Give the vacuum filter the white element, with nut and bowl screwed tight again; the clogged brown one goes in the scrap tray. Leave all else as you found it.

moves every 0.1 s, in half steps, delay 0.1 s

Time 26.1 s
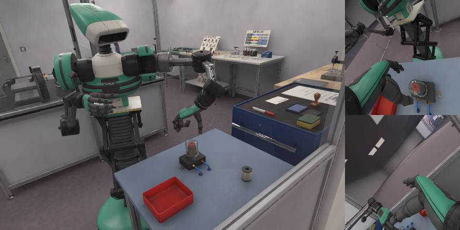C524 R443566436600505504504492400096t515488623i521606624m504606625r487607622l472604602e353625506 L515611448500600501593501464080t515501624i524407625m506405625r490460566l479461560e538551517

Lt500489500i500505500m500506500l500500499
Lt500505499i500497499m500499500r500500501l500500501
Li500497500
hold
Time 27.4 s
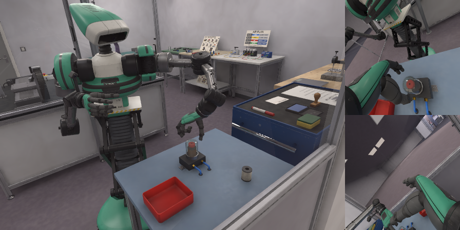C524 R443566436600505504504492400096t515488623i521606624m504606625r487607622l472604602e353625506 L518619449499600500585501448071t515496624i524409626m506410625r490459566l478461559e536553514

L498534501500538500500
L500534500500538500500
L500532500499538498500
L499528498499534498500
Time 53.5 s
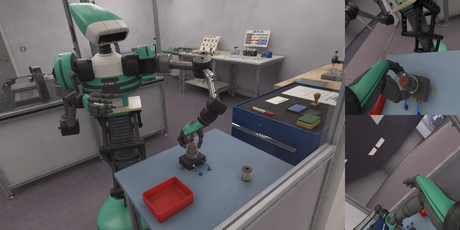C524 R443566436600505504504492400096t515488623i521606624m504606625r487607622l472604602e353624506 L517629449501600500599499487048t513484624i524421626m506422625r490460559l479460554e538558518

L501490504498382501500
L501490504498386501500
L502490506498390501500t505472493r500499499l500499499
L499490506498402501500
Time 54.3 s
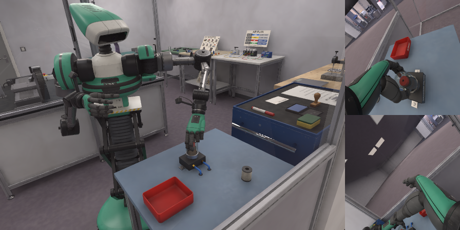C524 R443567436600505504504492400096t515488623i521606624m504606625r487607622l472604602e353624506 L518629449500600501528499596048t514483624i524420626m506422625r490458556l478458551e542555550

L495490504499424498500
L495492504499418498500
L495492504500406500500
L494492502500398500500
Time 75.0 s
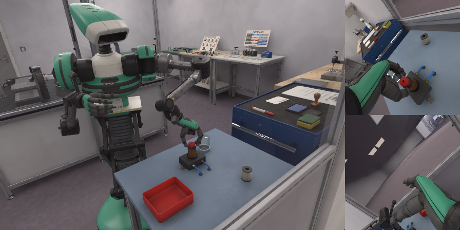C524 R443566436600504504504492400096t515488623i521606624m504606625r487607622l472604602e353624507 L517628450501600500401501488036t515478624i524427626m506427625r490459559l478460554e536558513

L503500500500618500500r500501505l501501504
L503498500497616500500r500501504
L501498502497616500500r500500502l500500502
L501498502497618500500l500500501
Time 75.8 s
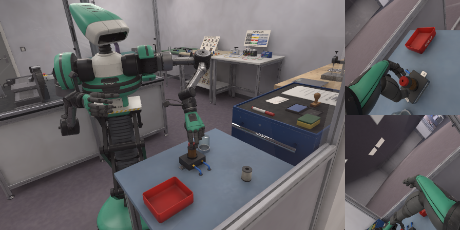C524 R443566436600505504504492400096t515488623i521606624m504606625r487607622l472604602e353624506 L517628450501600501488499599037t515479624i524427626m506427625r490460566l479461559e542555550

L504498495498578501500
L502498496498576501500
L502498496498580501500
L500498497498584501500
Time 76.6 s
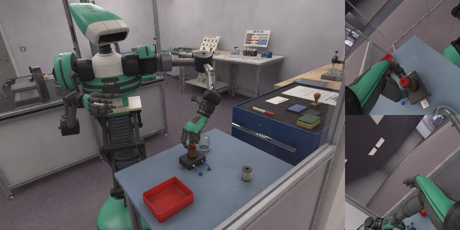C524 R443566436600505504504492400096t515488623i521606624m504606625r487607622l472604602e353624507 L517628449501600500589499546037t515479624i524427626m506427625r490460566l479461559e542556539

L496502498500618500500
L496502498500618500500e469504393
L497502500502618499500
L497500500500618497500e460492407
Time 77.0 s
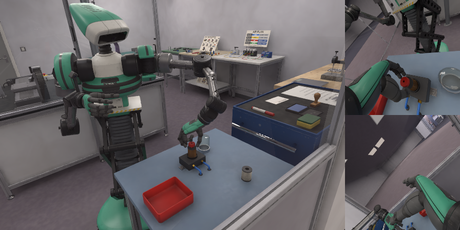C524 R443566436600505504504492400096t515488623i521606624m504606625r487607622l472604602e353624507 L517628448500600499594500467037t515479624i524427626m506427625r490460566l479461559e538557519

L496502501500614497500
L498500501500578497500
hold
hold
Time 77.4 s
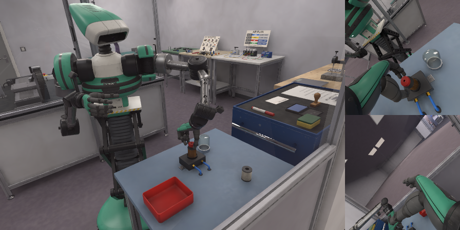C524 R443566436600504504504492400096t515488623i521606624m504606625r487607622l472604602e353625506 L516628448500600500555500417037t515479624i524427626m506427625r490460566l479461559e531556504

hold
L500500500502500499500
hold
L500500500500504500500t500496501i500506500m501505500
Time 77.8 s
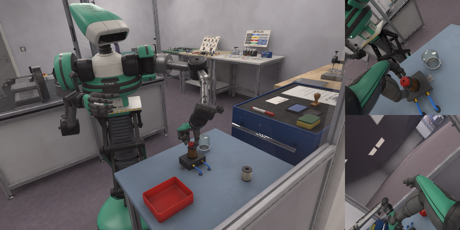C524 R443566436600505504504492400096t515488623i521606624m504606625r487607622l472604602e353624506 L516628448500600500555500416037t515479624i524427626m506427625r490460566l479461559e531556504

L500500500500512500500t500490501
L500500500500518500500t500495500i500506500m500505500
L500500500500518500500t500494500i500502500m500505500
L500500500500514500500t501493498i500505499m500503499
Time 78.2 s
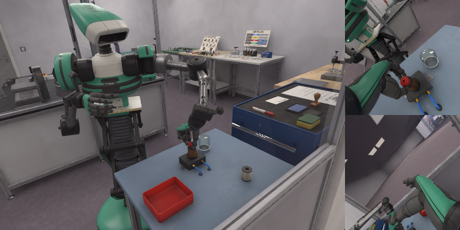C524 R443566436600505504504492400096t515488623i521606624m504606625r487607622l472604602e353624506 L516628448500600500547500412026t515474625i524432626m506433626r490460566l479461559e530556503

L500500500500512500500t501485495i499509497m500505497r500500497l500500497
L500500500500488500500t502482494i498511497m499506497l501500497e502496503
L501498502500440500500r500500497
L503496500502400499500t502486496m500504499r500500497l501499498
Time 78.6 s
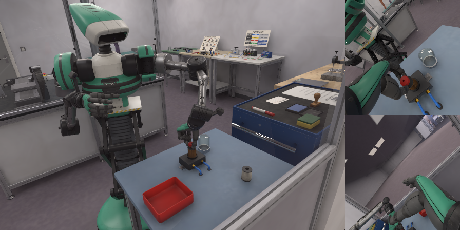C524 R443567436600505504504492400096t515488623i521606624m504606625r487607622l472604602e353625506 L516628448500600500549500413021t515471624i524433626m506437624r490460563l479461557e530556502

L503494500500384500500t502485496i499511497l500500498e538500569
L501494502500382500500t503483495i499512497m500505499r500500497l500500498
L502492503500380500500t503481494i498513496m500506498r500499497l500500498
L502492503500380503500t504479493i498513496l500499498e533492606
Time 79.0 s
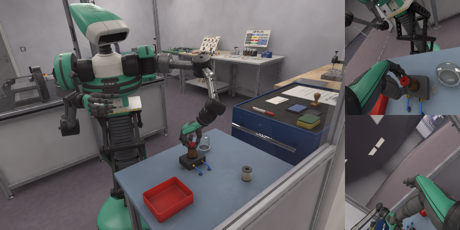C524 R443566436600505504504492400096t515488623i521606624m504606625r487607622l472604602e353625506 L517628448501600501597499474021t513471624i524434626m506437624r490460560l479460554e537556514

L502490503498380501500r500499498l500499498
L501490504498382501500r500499498l500499498
L499490506498388501500
L499490506498396501500
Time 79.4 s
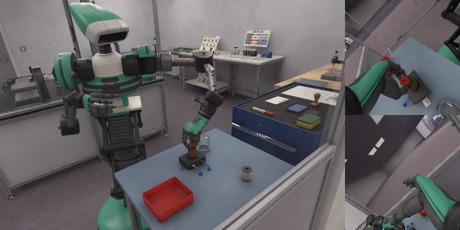C524 R443567436600505504504492400096t515488623i521606624m504606625r487607622l472604602e353624507 L518628449501600501584498554021t513471624i524434626m506437624r490459557l478459552e542555535

L498490504498406501500t506480494m500507497r499499499l500499499
L498488504497414500500
L496488505499420498500
L495490504500422500500
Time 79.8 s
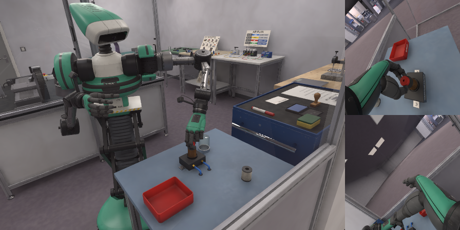C524 R443567436600505504504492400096t515488623i521606624m504606625r487607622l472604602e353624507 L518628449501600501535499594021t514470624i525433626m506436625r490458556l478458551e542555549

L494490502500422500500t505481494i497515496r500499500
L494490502499418498500
L494490502499410498500
L494492502499402498500
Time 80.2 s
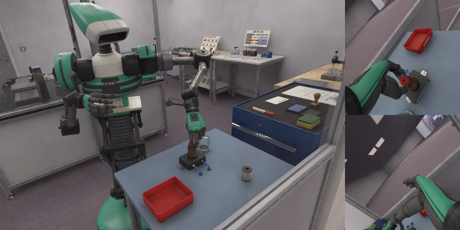C524 R443566436600505504504492400096t515488623i521606624m504606625r487607622l472604602e353624507 L518628450500600502480499598021t515470624i524432626m506436624r490457556l478458551e542555551

L493492500499392498500e504500419
L494492499499386498500e497498397
L494492499502382499500e488496381
L495494496502380499500e478500379
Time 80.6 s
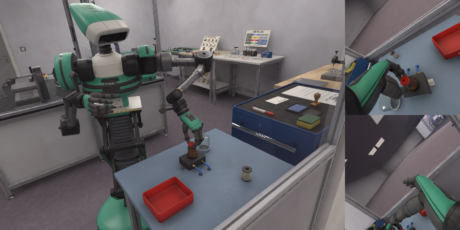C524 R443567436600505504504492400096t515488623i521606624m504606625r487607622l472604602e353625507 L517628450499600500418500557021t515470624i524433626m506437624r490457556l478458550e542555537

L495494496502380499500
L496494498503380498500t504481494m500505498
L498494497503380498500
L498494497502384499500t504482494i498513495e466512428
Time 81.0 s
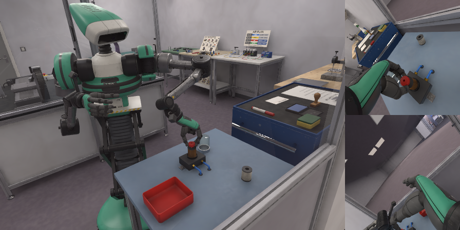C524 R443566436600505504504492400096t515488623i521606624m504606625r487607622l472604602e353624507 L517628450500600500403500478021t515471624i524433626m506437624r490457556l478458550e537557515

L498492497502418499500
L500492497500462500500
L502492499500490500500t504480493i498514496
hold
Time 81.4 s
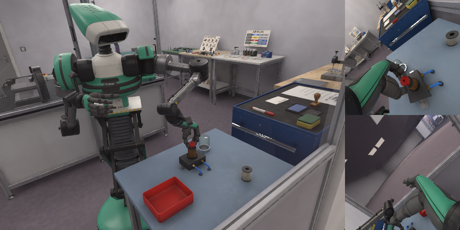C524 R443566436600505504504492400096t515488623i521606624m504606625r487607622l472604602e354625506 L516628450500600500423500436021t515471624i524433625m506437624r490457556l478458550e532559506

Lt503482495i498512497
L502496499500494500500t501493498i499505498m500502499
L502498499500486500500t500501500i500500499m500499500
L502500499500484500500t500501500i500499500m500499500
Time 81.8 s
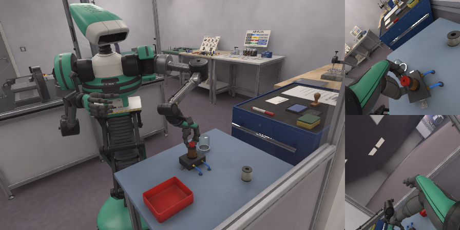C524 R443566436600504504504492400096t515488623i521606624m504606625r487607622l472604602e354625506 L516628450500600500425500434022t514472624i524433625m506437624r490457556l478458550e532559506

Lt501501500i500498500m500498500
L500500500500530500500t501502500i500498500m500498500
L501500502500578500500t501504500i500496500m500495500
L502500503499608498500t501506500i500496500m500492500r500501502l500501501
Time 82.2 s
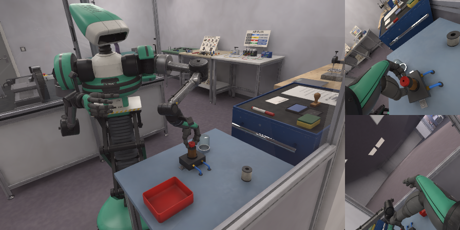C524 R443566436600504504504492400096t515488623i521606624m504606625r487607622l472604602e354625506 L516628449500600500420500440028t515475624i524430625m506434624r490457556l478458550e532559506

L502498503497616500500t500504500i500498500m500493501r500502506l501502505e533478570
L501498502498618501500m500497501r500501504l501503505
L501498502500618500500r500503504l501501505
L501500502499618498500r500502504l500500504
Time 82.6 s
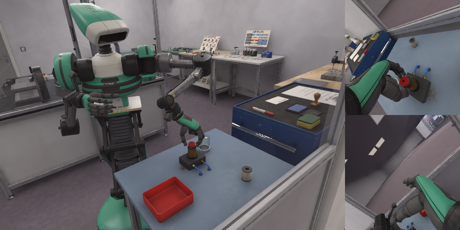C524 R443566436600504504504492400096t515488623i521606624m504606625r487607622l472604602e353624506 L517628450500600501402500517037t515479624i524427625m506427625r490459561l479461555e538556519

L502500499497618500500l500500504
L502498499498618501500l500500502
L503498500498616501500r500499501
L503498500497606502500r500499501
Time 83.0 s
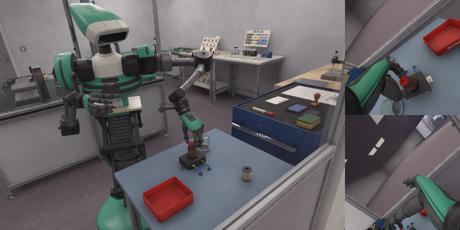C524 R443566436600505504504492400096t515488623i521606624m504606625r487607622l472604602e353624506 L517628450501600502446499584037t515480624i524427625m506427625r490461565l478461559e542556540

L502498499497592502500r500499501
L503496498497582502500
L502498496497578502500r500500501
L502498496497578502500
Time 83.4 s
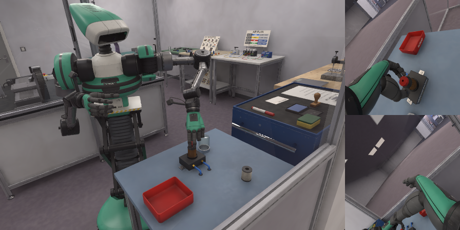C524 R443566436600505504504492400096t515488623i521606624m504606625r487607622l472604602e353624506 L517628450501600501508498600037t515480624i524427625m506427625r490460566l478461559e542555551

L502498496498578501500
L502498496498582501500
L499498496498586501500
L498500497498594501500e502498430
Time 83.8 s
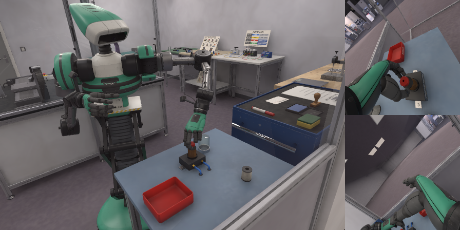C524 R443566436600505504504492400096t515488623i521606624m504606625r487607622l472604602e353625506 L518628449501600500560499580037t515480624i524427625m506427625r490460566l478461559e542555548

L498500497500604500500
L498498494500614500500
L496502498501618502500e481502389
L496500498500618500500
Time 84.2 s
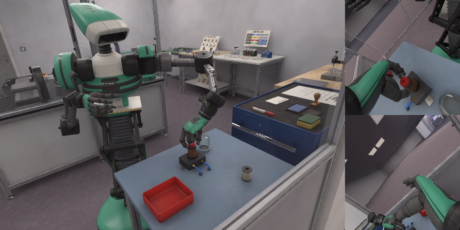C524 R443566436600505504504492400096t515488623i521606624m504606625r487607622l472604602e353624507 L517628449501600500598499519037t515480624i524427625m506427625r490460566l478461559e541555532

L497500500500618500500
L496502501500618497500e461498402
L497502500500618497500
L497500500500602497500
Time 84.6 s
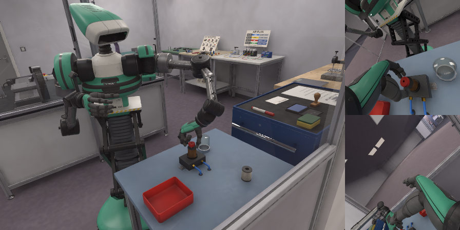C524 R443566436600505504504492400096t515488623i521606624m504606625r487607622l472604602e353624507 L516628448500600499581500441037t515480624i524427625m506427625r490460566l478461559e535556512

L498502501503560498500
hold
hold
hold
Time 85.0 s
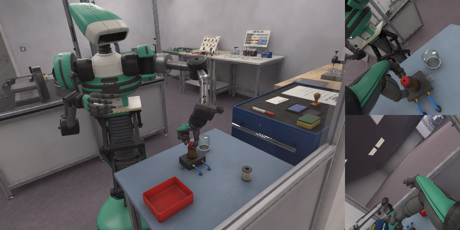C524 R443566436600504504504492400096t515488623i521606624m504606625r487607622l472604602e353624507 L516628448500600500554500416037t515480624i524427625m506427625r490460566l478461559e531556503

hold
L500498500500508500500t500495500i500504500m500505500
L501498502500514500500i500509500
L501498502499516498500t500495500i500504500m500505500
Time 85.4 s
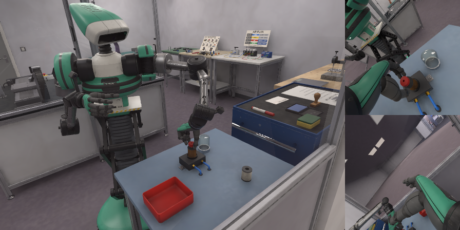C524 R443566436600505504504492400096t515488623i521606624m504606625r487607622l472604602e353624507 L516628448500600501551500414032t515477625i524430625m506430625r490460566l478461559e531556503

L500500500499516498500t500495500i500505500m500505500
L500500500500514500500t500495500i500499500m500504500
L500500500500504500500t500497499i500502499m500501499
L500500500500460500500t501489497i499506498m500504498r500500498l501500498e510496517
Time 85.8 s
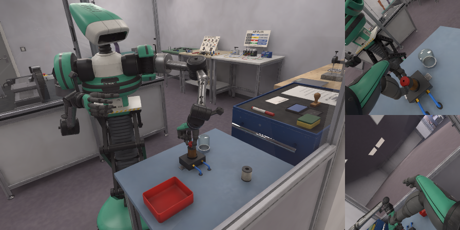C524 R443566436600504504504492400096t515488623i521606624m504606625r487607622l472604602e353624507 L517628449500600500543500410025t515473625i524432626m506435626r490460566l478461559e530555502

L502498499500414500500t501483494i498511497m499507496r500500497
L503496500501386502500t501486496i499509498m500506498r500500497l501500497
L504494502501380502500t503485495i499510497r500500497
L502492503500380500500t504483495i498511497m500506498r500500497l500500498e540494595
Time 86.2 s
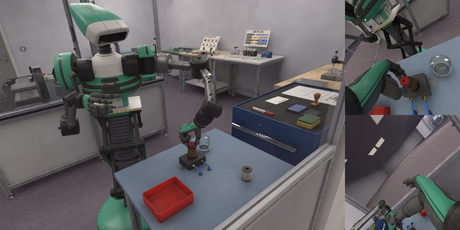C524 R443566436600505504504492400096t515488623i521606624m504606625r487607622l472604602e353624506 L517628448501600500586499448021t513471624i524434625m506437624r490460563l479461557e534556509

L502492503500380500500t505481494r500500497l500500498e535490606
L502492503498380501500r500500497l500499498e529490614
L502490503498380501500r500499497l500499498
L501490504498386501500
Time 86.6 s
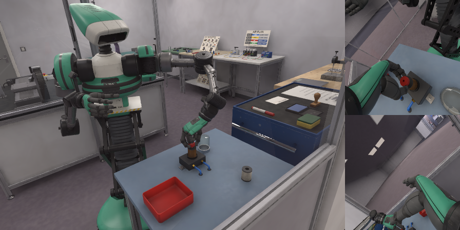C524 R443566436600504504504492400096t515488623i521606624m504606625r487607622l472604602e353625506 L518628448502600501596498528021t513471624i524433625m506437624r490460559l479460554e541555528

L499490506498392501500r500499498l500499498
L499490506498402501500
L498490504498412501500
L498490504498418501500t505483494i498513496m500507497r499499499l500499499
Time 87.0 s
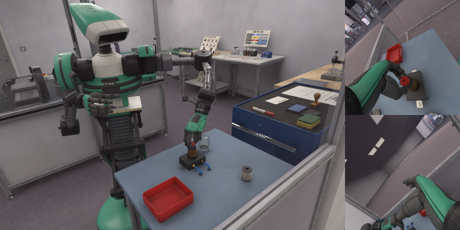C524 R443567436600505504504492400096t515488623i521606624m504606625r487607622l472604602e353624506 L518628449501600502553498585021t514470624i524433625m506436625r490459557l478459552e542555546

L496490505498420501500
L495490504497420500500
L495490504499420498500t505483495r500498499
L494490502500414500500
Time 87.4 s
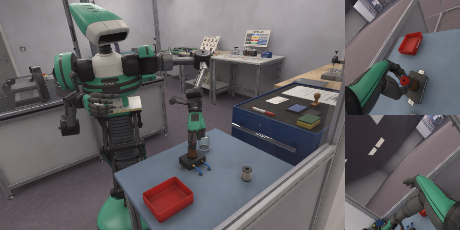C524 R443567436600505504504492400096t515488623i521606624m504606625r487607622l472604602e353624506 L518628450500600501500499600021t514470623i524432625m506436625r490458556l478458551e542555552

L494492502500404500500
L494492502499394498500
L496492501499388498500e499496403
L494492499500382500500e491492382
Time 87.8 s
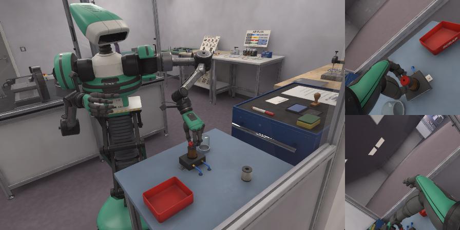C524 R443566436600505504504492400096t515488623i521606624m504606625r487607622l472604602e353624506 L518628450500600500437499578021t516470624i524432625m506436624r490457556l478458551e542556544

L496492498502380499500
L496494498503380498500
L496494498503380498500
L498494497502380499500t502482494m500505499e465512411
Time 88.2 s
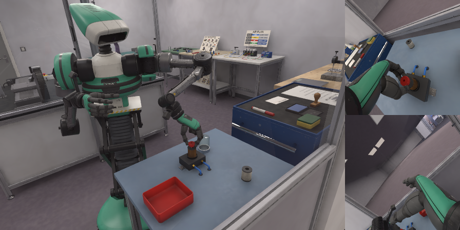C524 R443566436600505504504492400096t515488623i521606624m504606625r487607622l472604602e353625507 L517627450500600500400500507021t516471624i524433625m506437624r490457556l478458551e539555522

L498494497502380499500
L499496498502402499500
L499498498503444500500
hold
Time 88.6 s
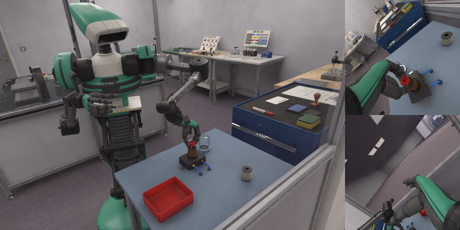C524 R443566436600504504504492400096t515488623i521606624m504606625r487607622l472604602e353624507 L516627450501600500421500438021t515471624i524433625m506437625r490457556l478458551e533559507

Lt503484495i499511497m500504498
Lt502488497i499509498m500502499
L501492502500506500500
L501480502500516500500e506484508
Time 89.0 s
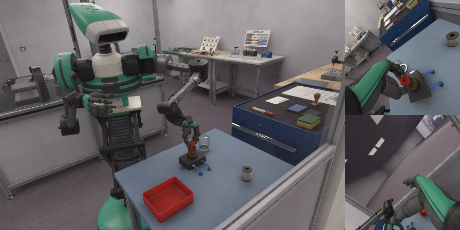C524 R443566436600504504504492400096t515488623i521606624m504606625r487607622l472604602e353624507 L516626450500600500423500436021t515471624i524433625m506437625r490457556l478458551e532559506

L500462500499530498500
L496446501499548498500
L482448499500560500500t502487496i498510497m500503499
L460472497500566500500t503485495i498511497m500504498
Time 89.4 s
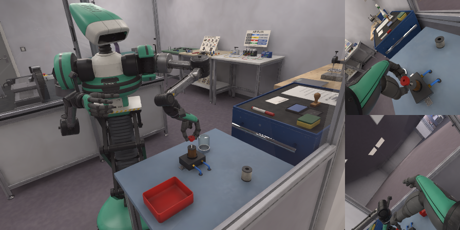C524 R443566436600505504504492400096t515488623i521606624m504606625r487607622l472604602e353624507 L516618450501600500410501457021t515471624i524433625m506437625r490457556l478458551e534555509

L437506493500568500500t503483494i498512496m500505498
L417538490500568500500t503482494e491504482
L406558489500568500500t502484496m500503499e484510469
L402566489500568500500t501488496i499510497m500502499e479516463
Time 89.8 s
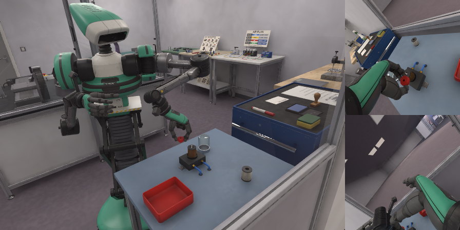C524 R443566436600505504504492400096t515488623i521606624m504606625r487607622l472604602e353624507 L502621448501600500400501504020t516470624i524433625m506437624r490457556l478458551e534554509

L411568492498568501500t502485496i499511497m500503499e483518470
L430570493498568501500t502483495i498512497m500504499
L454572495498568501500t502482494m500505498
L476574498498566501500i498513496
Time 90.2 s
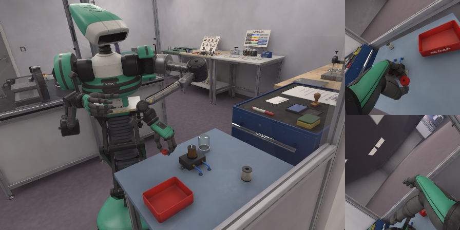C524 R443566436600504504504492400096t515488623i521606624m504606625r487607622l472604602e353625506 L486635446501600500413501550021t515470624i524433625m506437625r490457556l478458551e531558503

L494566499498558501500
L501552502498544501500
L503536500498526501500e508502514
L503526500498512501500
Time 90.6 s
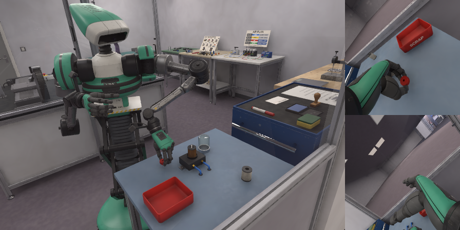C524 R443566436600505504504492400096t515488623i521606624m504606625r487607622l472604602e354625506 L484647446501600500437500578020t515470624i524433625m506437624r490457556l478458551e532562507

L500516497t503485496i498512497m500503499
L500510500t503489497i498510497m500502499
Lt503488496
Lt503485496i498511497m500503499
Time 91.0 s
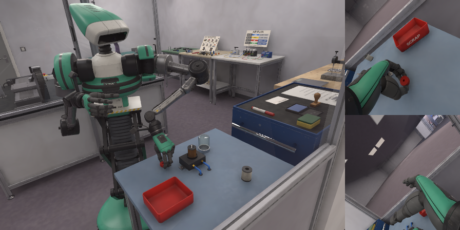C524 R443566436600504504504492400096t515488623i521606624m504606625r487607622l472604602e353625506 L484650446501600500440501580021t515471624i524433625m506437624r490457556l478458551e533562507

Lt503483495i498512497m500504499
Lt501490498i499507499m500502500
L501502502501502502500t500499500i500501500m500501500
L501502502501506502500t500501500i500499500m500499500
L501502502500508500500t500502500i500498500m500498500
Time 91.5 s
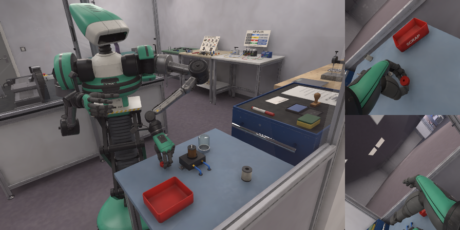C524 R443566436600504504504492400096t515488623i521606624m504606625r487607622l472604602e353625506 L484650446500600500441500581022t515472624i524432626m506437624r490457556l478458551e533562507

L500500500500508500500t500502500i500498500m500497500
L500500500500508500500t500502500i500497500m500497500
L502492499502512499500t500508500i500491500m500491500r500501502l500501501
L500480500502520496500t500511501i500486500m500488501r500502506l501502505
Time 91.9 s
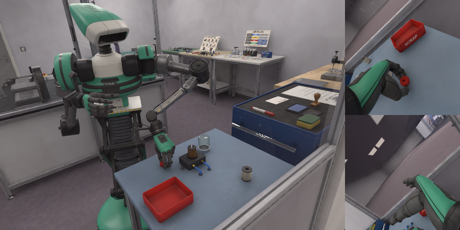C524 R443566436600505504504492400096t515488623i521606624m504606625r487607622l472604602e353625506 L484650446500600500446500584028t515475624i524430625m506433624r490457556l478458551e533562509

L502462499504534492500i500491500m500490501r500501504l501503504
L507446500503550488500t500505500i500498500r500503504l500501504e519464538
L522430503504564485500m500498500r500502504l500500503e527456565
L543420507500570483500m500499500e534468605
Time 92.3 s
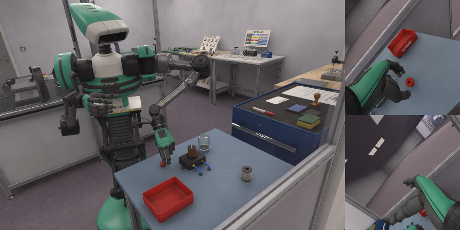C524 R443566436600504504504492400096t515488623i521606624m504606625r487607622l472604602e353625506 L485642446507600502471501596049t515485625i524420625m506422625r490460562l478460556e536557514

L563418510495572481500m500499500e532486631
L574422512494570482500r500500502l500500501e521498637
L578426511494568482500
L576430510494566482500r500499501l501500501
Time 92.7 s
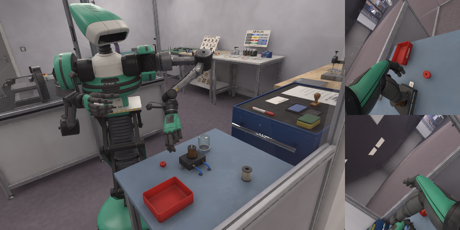C524 R443566436600505504504492400096t515488623i521606624m504606625r487607622l472604602e353625506 L498626448519598494520503598050t515485624i524420626m506421625r490461565l478460558e542553537

L572436508494566482500r500499501
L566452508494568482500l501501501
L559472508494570482500
L542504506490568483500
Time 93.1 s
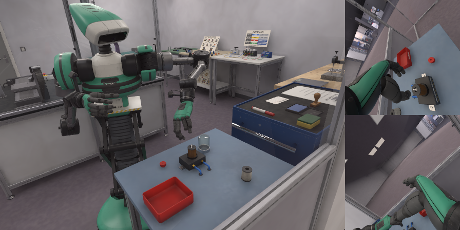C524 R443566436600504504504492400096t515488623i521606624m504606625r487607622l472604602e353624506 L513614449524595479562501578050t515485624i524420626m506421625r490460566l479461559e541556555

L524532505488566487500
L510542503488550491500
L503534500494534495500
L500520500498518497500
